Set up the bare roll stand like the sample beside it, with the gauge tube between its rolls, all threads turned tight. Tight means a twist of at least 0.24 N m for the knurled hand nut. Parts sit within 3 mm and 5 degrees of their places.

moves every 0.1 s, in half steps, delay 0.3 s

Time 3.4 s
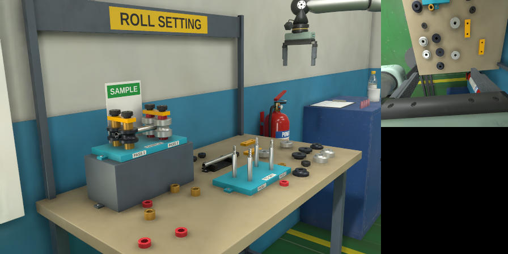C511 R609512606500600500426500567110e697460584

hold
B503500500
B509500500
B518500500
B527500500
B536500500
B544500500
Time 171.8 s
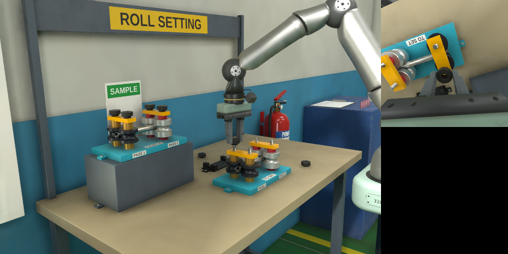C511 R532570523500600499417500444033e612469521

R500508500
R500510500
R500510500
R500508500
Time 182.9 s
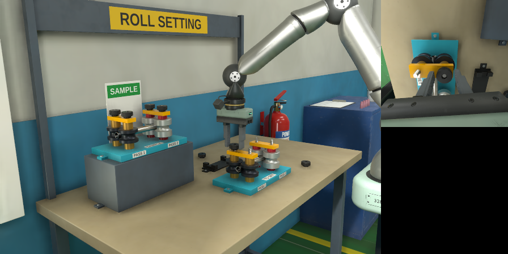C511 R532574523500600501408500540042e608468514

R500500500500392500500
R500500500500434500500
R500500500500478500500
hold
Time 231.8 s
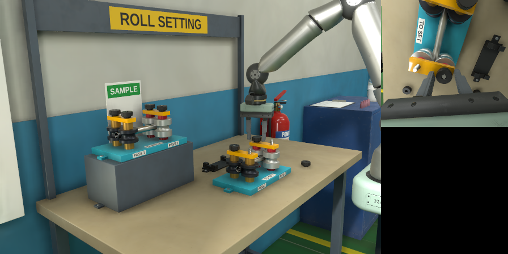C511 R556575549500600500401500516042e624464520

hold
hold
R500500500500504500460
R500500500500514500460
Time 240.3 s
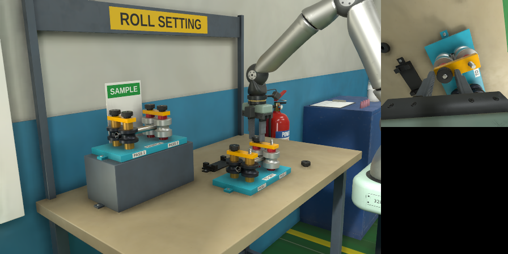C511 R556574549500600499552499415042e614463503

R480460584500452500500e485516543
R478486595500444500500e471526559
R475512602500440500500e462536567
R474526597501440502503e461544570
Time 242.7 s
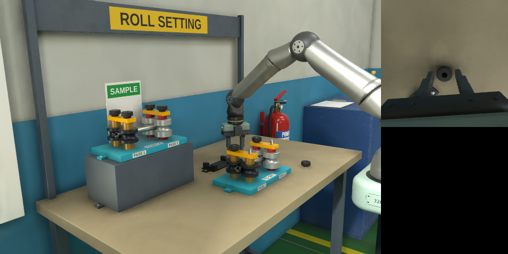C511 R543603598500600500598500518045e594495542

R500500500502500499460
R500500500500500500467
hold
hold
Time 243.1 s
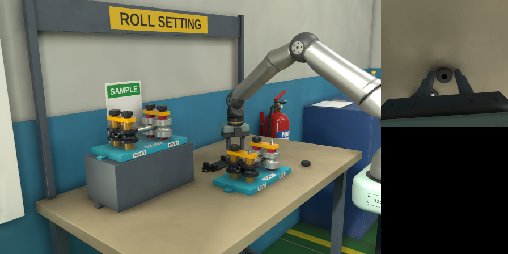C511 R543603598500600501598500518032e594495542

hold
R503476493500494500500
R506452484500482500500e523468488
R513438468500454500500e539454482
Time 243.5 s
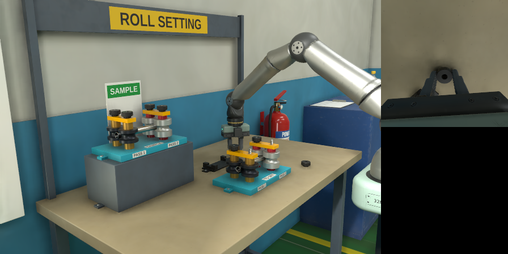C511 R543603598500600500598500518032e594495542

R518438453499424498500e546446475
R521444447499408498500e547448477
R520454449499404498500
R519460452499402498500
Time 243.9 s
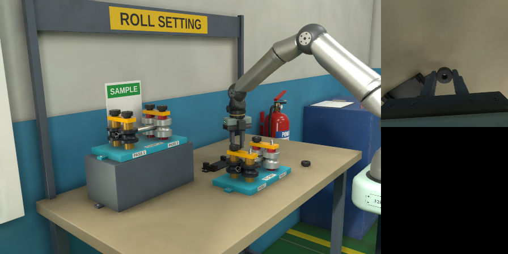C511 R545591591500600500586500550032e601485538

R518462450500402500500
R518462450498402501500
R520462449497402499500
R520464449499402498500e545472481
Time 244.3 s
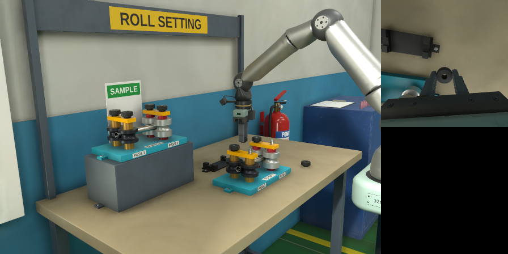C511 R549583581500600501537499593032e609478535

R519466448500402500500
R521468447500402500500
R521468447500402500500
R521468447499402498500
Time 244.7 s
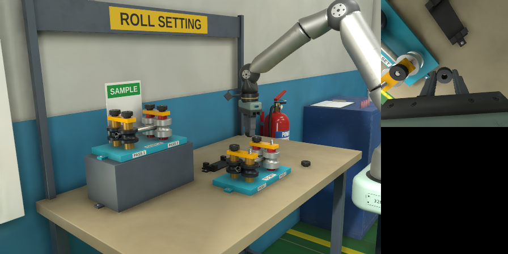C511 R554575570500600500464500593032e619471530

R521470444499402498500
R522474441497402499500e537480465
R524478437498406501500e535480461
R527490431500420500500
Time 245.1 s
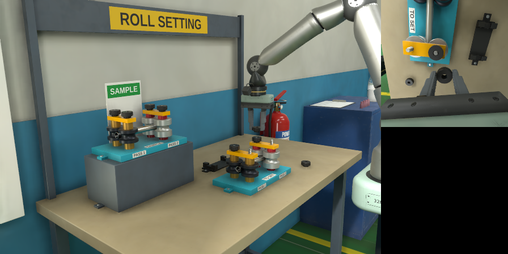C511 R559567557500600500406500534032e629463520

R528502425500438500500
R520520449499466498500
R509532477497488499500
R503524493
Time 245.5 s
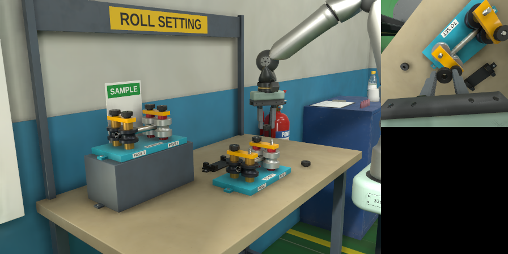C511 R565564541500600500404500474032e636459509

hold
hold
hold
hold
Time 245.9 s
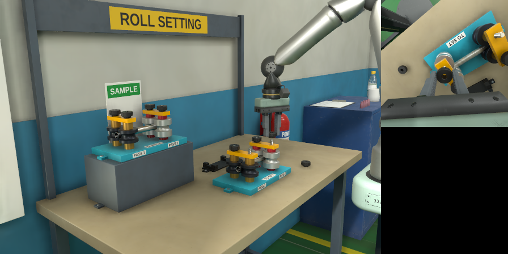C511 R567569538500600499405500468032e635459510

R500504500
R499510503
R499512503
R500510500
R499510498
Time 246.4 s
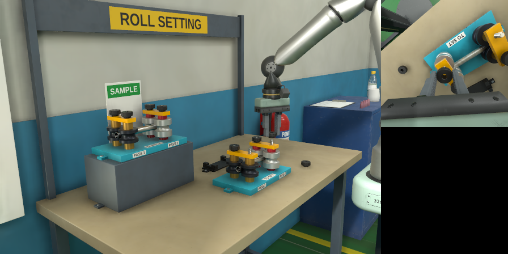C511 R567570538500600499405500469032e635459511

R500512500
R500512500
R500510500
R500510500
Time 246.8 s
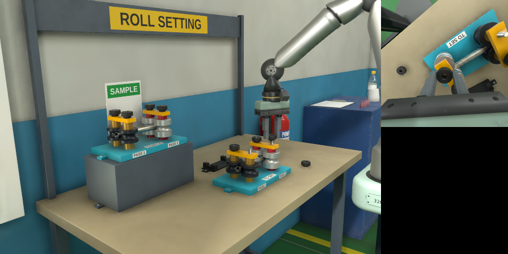C511 R567572539501600499405500469032e634460512

R500510500
R500500500
hold
hold
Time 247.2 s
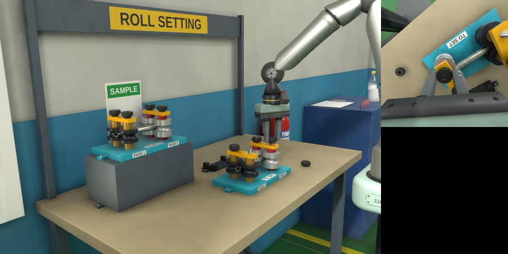C511 R567574539500600499405500469032e634460513

hold
hold
hold
R497500499503550501500
R497502499503600501500
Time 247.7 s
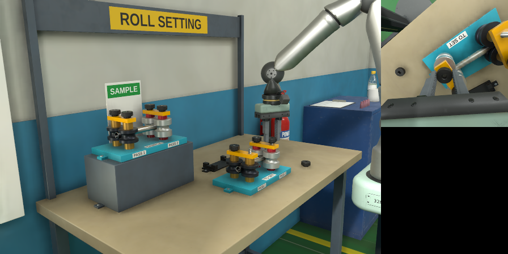C511 R567574539500600499405500469032e634460513

R497502499503616501500
R497502499501618502500
R497502499501618502500
R497502499501616502500e496500493
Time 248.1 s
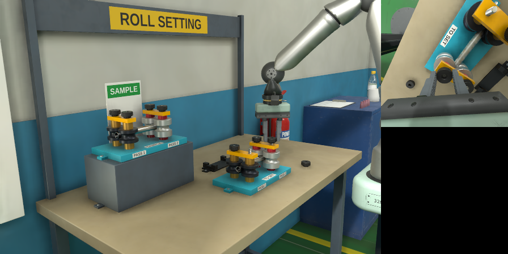C511 R567574539500600501404500527032e632459510

R497502499499618503500
R497502499499618503500
R497502499501618502500
R497502499501618502500
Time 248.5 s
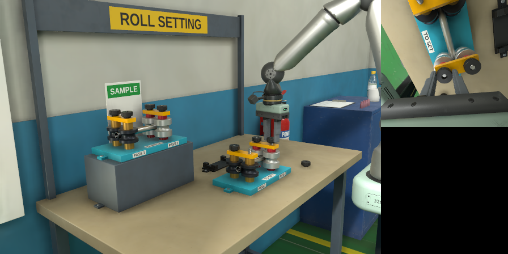C511 R567574539501600501451500587032e631459508

R497502499501616502500
R497502499501618502500
R497502499501618502500e496500498
R497502499500616500500
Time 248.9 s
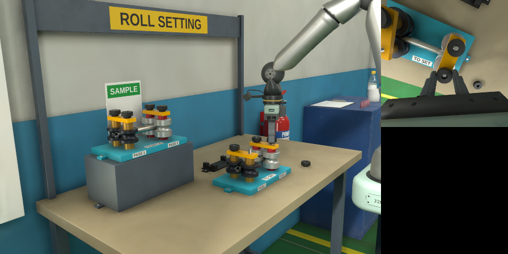C511 R567574538500600500548500588032e629459505

R497502499500616500500
R497502499501618502500
R497502499501618502500
R497502499501618502500
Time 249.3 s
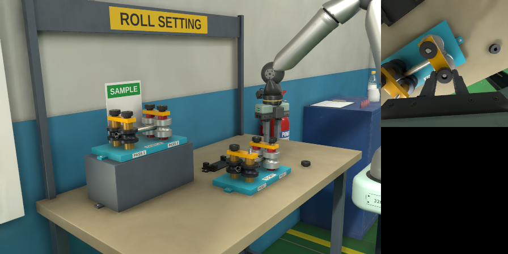C511 R567574538501600500598499517032e628459503

R497502499501618502500
R497502499501618502500e499500498
R497502499501616502500
R497502499501608502510
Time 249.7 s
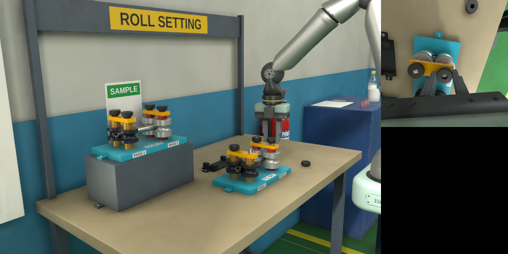C511 R567574538501600500575500433032e626459501

R497502499501568502500
hold
hold
R500500500500492500500
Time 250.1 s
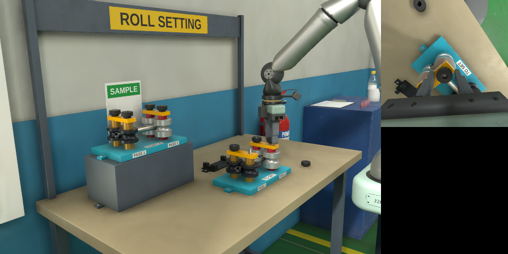C511 R567574538500600500514500401042e626459501

R500498500500450500500
R501498502500406500500
R501500502502386499500
R500500500500384500500e506500510
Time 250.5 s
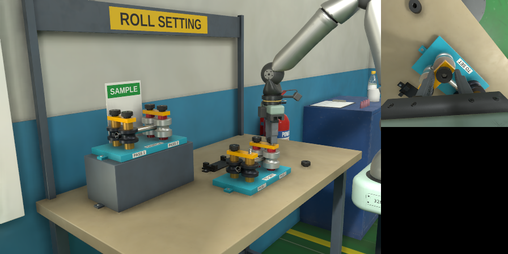C511 R566574538500600500525500403042e626459501

R500500500500384500500
R500500500500384500500
R499500498499382498500
R500500500499382498500
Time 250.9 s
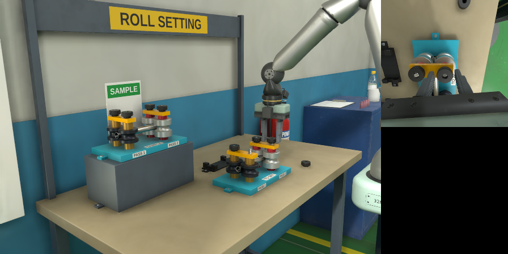C511 R567574539500600501591501458042e627459502

R500500500500382500500
R500500500500384500500e509500511
R500500500502384499500
R501500502500384500500
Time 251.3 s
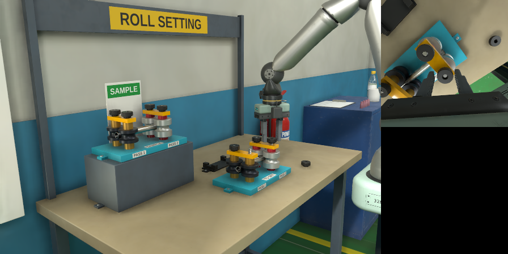C511 R567574538500600500589500545042e628459503

R500500500500382500500
R500500500500384500500
R500500500499384498500e509502513
R500500500501382497500
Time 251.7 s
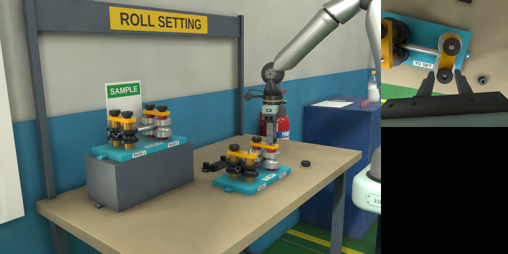C511 R567574539500600501520500598042e629459505

R500500500500382500500
R499500498500384500500
R500500500500384500500e510502515
R500500500500382500500
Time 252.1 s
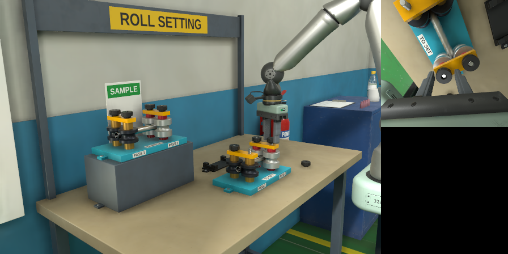C511 R567574538500600500436500577042e631459508

R501500502500384500500
R500500500500392500500
R500500500500432500500
hold
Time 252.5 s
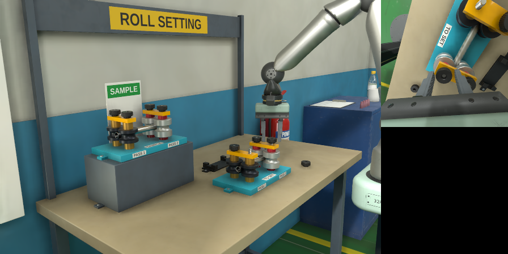C511 R567574538500600500400500509042e632460510

hold
R500500500500500500500
hold
R500500500500502500460
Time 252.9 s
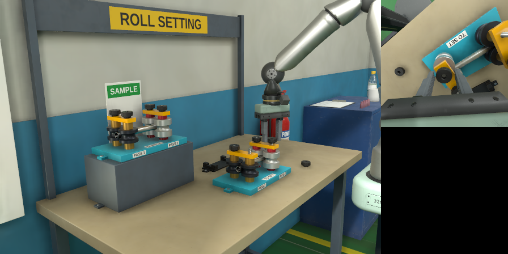C511 R567574538500600500405500469042e633460512

R500500500500504500460
R497500499500512500468e502500506
R497500499500554500500
R497500499500596500500
R497500499500614500500
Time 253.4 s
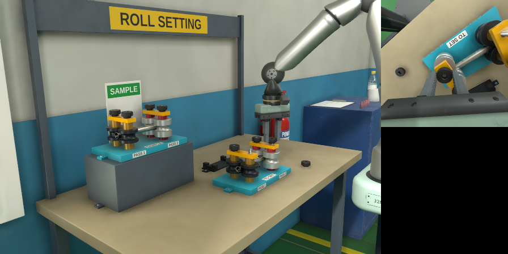C511 R567574539500600500404500473032e633460512

R497500499501618502500
R497500499501618502500
R497500499501618502500e496500493
R497500499501618502500
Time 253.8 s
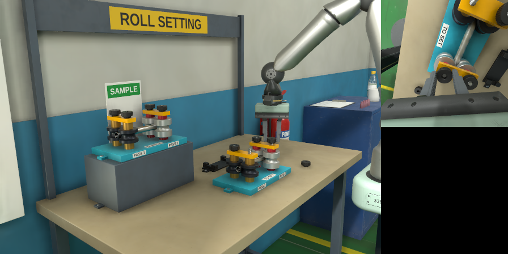C511 R567574539500600500408500540032e632459510

R497500499501618502500
R497500499501618502500
R497500499501618502500
R497500499501618502500
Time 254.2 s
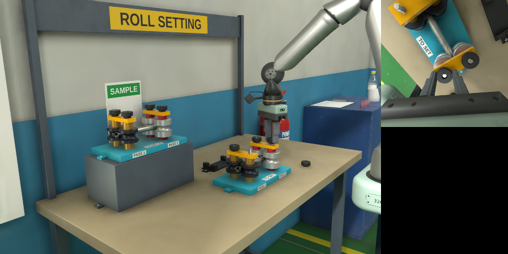C511 R567574539501600500474500597032e630459507

R497500499501620502500
R497500499503620501500
R497500499503618501500e498500497
R497500499501618502500
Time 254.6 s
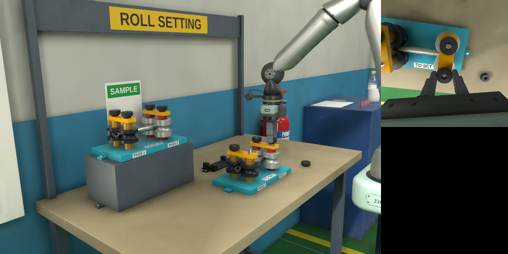C511 R567574538500600500568500573032e628459504

R497500499501618502500
R497500499501616502500
R497500499501616502500
R497500499501618502500
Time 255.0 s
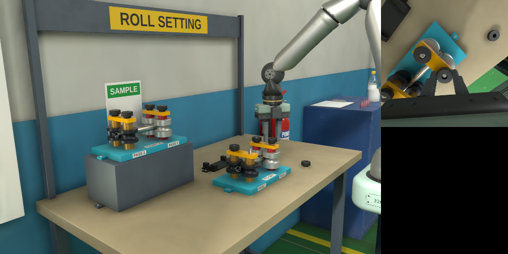C511 R567574538500600500600500492032e628459503

R497500499501618502500
R497500499501618502500e499500498
R497500499501608502510
R497500499501566502500
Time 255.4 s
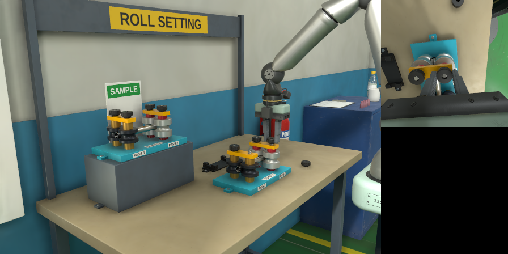C511 R567574538500600500556500417032e626459501

R500500500501524502500
hold
R501500502500492500500
R498500501502450499500
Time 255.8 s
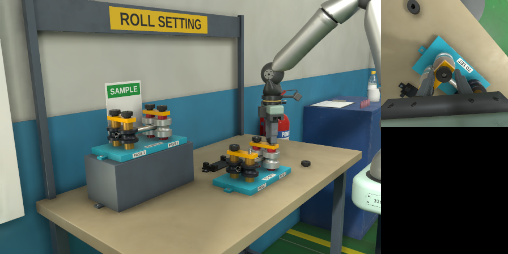C511 R567574538500600500507500400042e626458501

R500500500502406499500
R500500500499386498500
R500500500499382498500
R500502500500384500500
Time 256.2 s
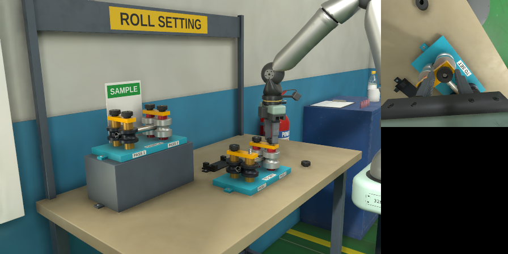C511 R567574539500600501532501405042e626458501

R502500499500384500500e508500512
R500500500499382498500
R500500500499384498500
R499500498500384500500
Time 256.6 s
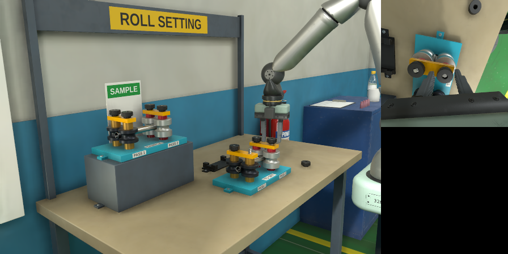C511 R567574538500600501594500466042e627459502

R500500500500382500500
R500500500500382500500
R500500500500384500500e509502511
R500500500500384500500
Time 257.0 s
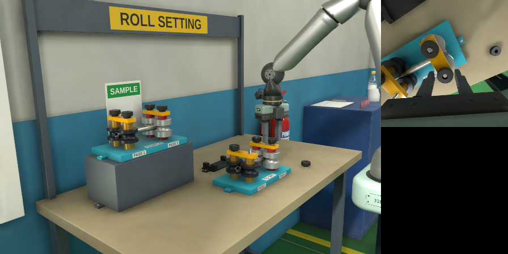C511 R567574538500600500579500562042e628459504

R501500502500384500500
R500500500502382499500
R500500500502382499500
R500500500499384498500e508502516
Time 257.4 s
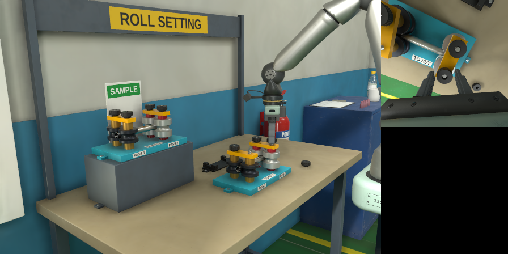C511 R567574538500600500501500600042e630459506

R500500500499384498500
R500500500500384500500
R499500498500382500500
R500500500500382500500e512504519
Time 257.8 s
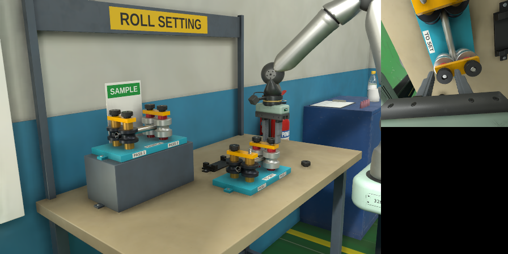C511 R567574539500600500423500563042e631459509

R499500503500392500500
R501500502500434500500
R499500498500478500500
hold
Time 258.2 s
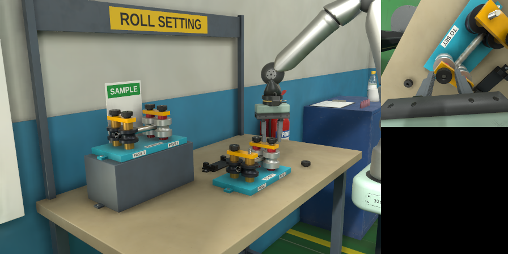C511 R567574538500600500400500490042e632460511

hold
R501500502500504500460
R500500500500514500460
R497500499500554500467
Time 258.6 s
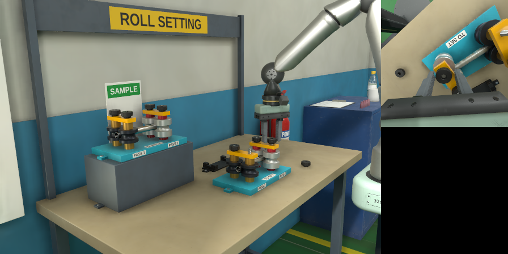C511 R567574538500600500404500471042e633460513

R497500499500594500500
R497500499501614502500
R497500499501618502500
R497500499501618502500e495498492
